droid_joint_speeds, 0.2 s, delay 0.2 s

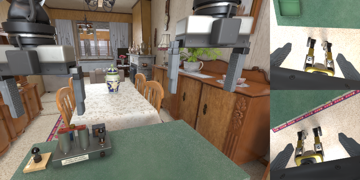R joints 154 32 -120 90 -39 101 -131, 370 -162 1257, 0 0 -100, 0 -100 0, 110. L joints 144 33 -112 95 -45 97 -124, 379 143 1213, 0 0 -100, 0 -100 0, 110. Torso joints 411. Base. Head -5 18. Camera 134 -7 1328, 95 -8 -31, -8 -100 0

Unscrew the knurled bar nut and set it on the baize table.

[0.01, 0.01, 0.00, 0.01, 0.00, 0.00, 0.00, 0.00, 0.01, 0.00, 0.00, 0.01, 0.00, 0.00, 0.01, 0.00, 0.000, 0.175, -0.008, -0.33, 0.00, 0.00]
